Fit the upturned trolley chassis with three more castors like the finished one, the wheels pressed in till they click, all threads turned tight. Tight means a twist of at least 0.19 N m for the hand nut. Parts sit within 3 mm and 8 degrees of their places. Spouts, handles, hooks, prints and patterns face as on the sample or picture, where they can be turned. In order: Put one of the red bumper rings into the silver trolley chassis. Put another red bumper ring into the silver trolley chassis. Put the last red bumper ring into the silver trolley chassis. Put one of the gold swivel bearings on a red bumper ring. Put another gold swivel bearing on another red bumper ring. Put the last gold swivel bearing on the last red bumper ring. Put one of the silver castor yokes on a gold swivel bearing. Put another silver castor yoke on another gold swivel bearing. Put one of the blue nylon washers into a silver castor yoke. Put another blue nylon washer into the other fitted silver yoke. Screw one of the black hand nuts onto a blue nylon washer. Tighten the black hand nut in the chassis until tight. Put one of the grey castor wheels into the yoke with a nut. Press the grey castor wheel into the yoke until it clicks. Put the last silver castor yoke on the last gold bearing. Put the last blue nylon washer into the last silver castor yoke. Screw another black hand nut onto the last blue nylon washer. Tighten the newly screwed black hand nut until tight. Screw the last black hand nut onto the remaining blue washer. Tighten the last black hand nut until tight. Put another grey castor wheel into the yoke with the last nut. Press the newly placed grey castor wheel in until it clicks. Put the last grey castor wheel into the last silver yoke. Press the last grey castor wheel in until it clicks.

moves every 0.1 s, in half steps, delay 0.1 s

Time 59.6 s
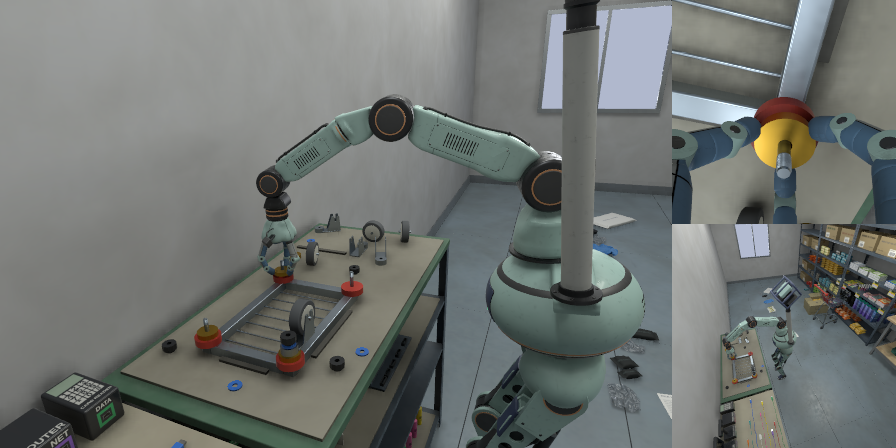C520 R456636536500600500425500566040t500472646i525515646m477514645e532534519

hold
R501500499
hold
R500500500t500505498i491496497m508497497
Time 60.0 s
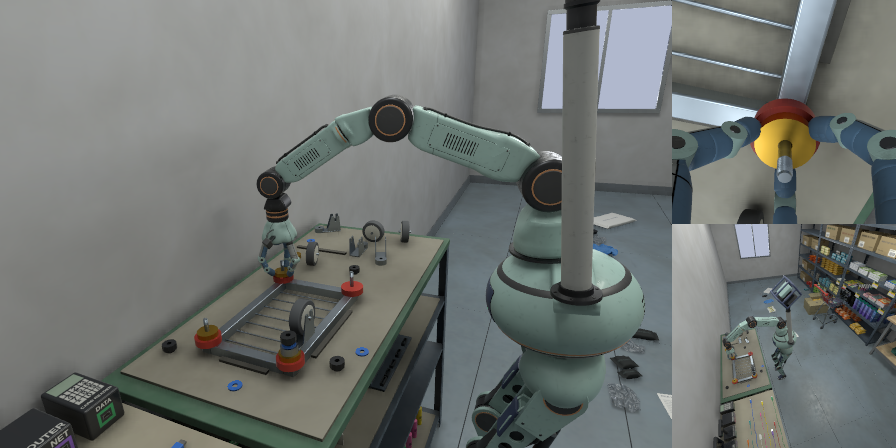C520 R456636536500600500425500566040t500472646i525515646m477514645e532535519

Rt500502499i497499499m503499499
Rt500499500i501501500m499501500
R500498500t500497500i503501500m497502500
R500494500t500495500i504502500m496502500
R500476500t500493500i506503500m493504500
R500456503t500494501i504503501m494503501
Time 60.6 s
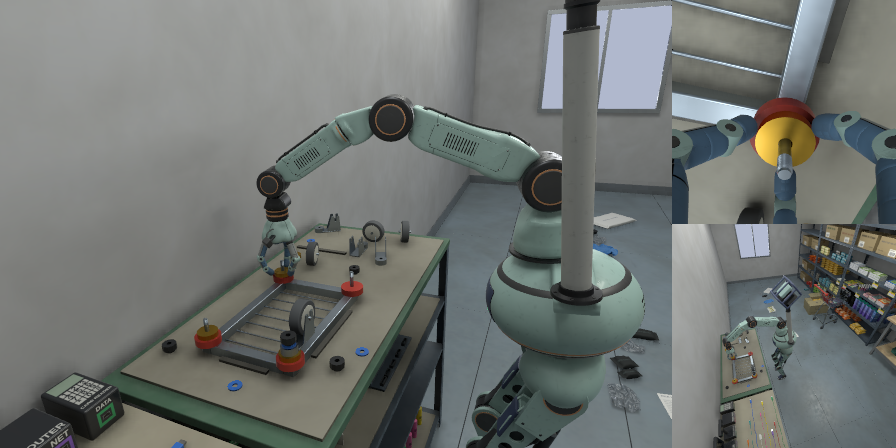C520 R456635536500600500425500566048t500468646i529516646m474516646e532534519

R501434513500494500500m495502501
R502424528500486500500
R502450550500478500500
R503484568499468499500
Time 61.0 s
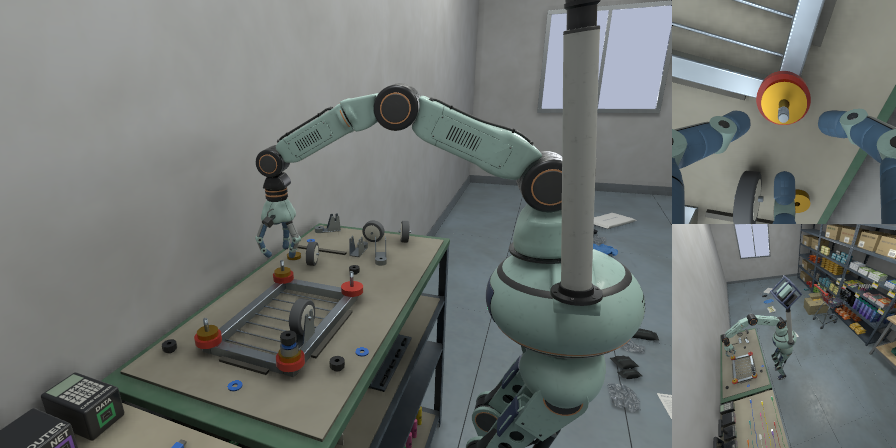C520 R457621541500600500420500561058t500463647i532519647m468519647e535528519

R504506578499464499500
R504508578500464500500
R504510578501464501500
R503510577501466501500
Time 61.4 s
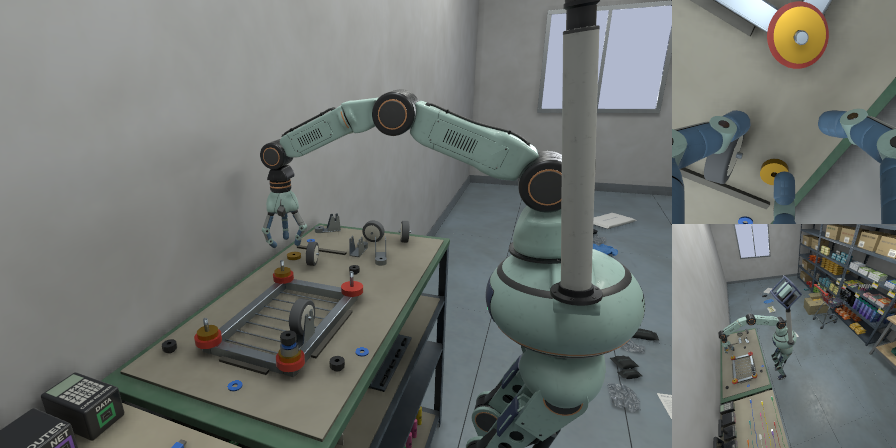C520 R458622557500600500407500538059t500463647i532519647m468519647e535532527

R504512578500464500500
R504512578500464500500
R503512577500464500500
R504514575501466501500
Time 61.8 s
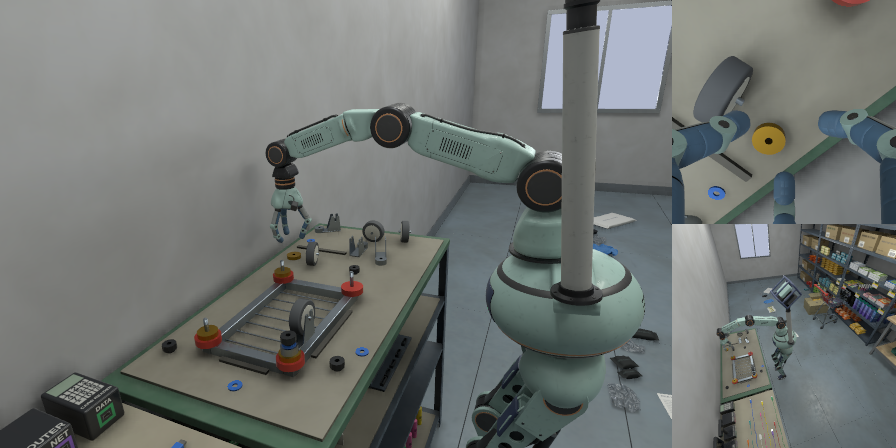C520 R459624574500600500401500512059t500463647i532519647m468519647e535541536

R503514562501472501500
R503510544500480500500
R501506521500490500500
hold
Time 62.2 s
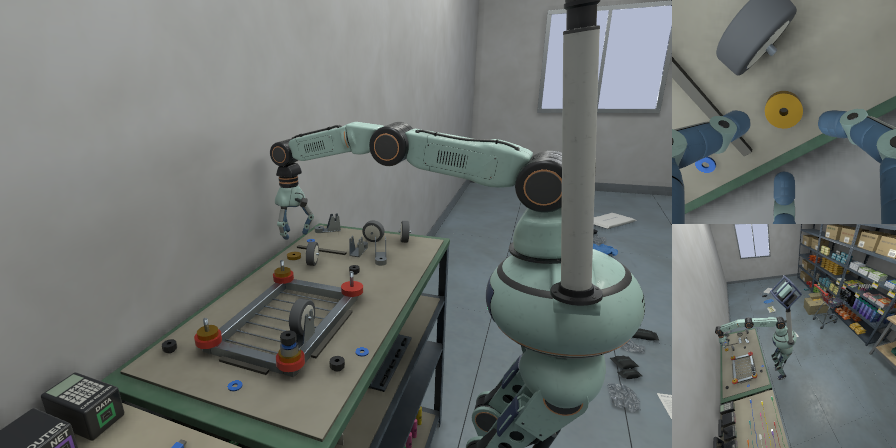C520 R460627586500600499400500493059t500463647i532519647m468519647e535554543

hold
hold
B501500500
B503499500
R499500501 B504498500
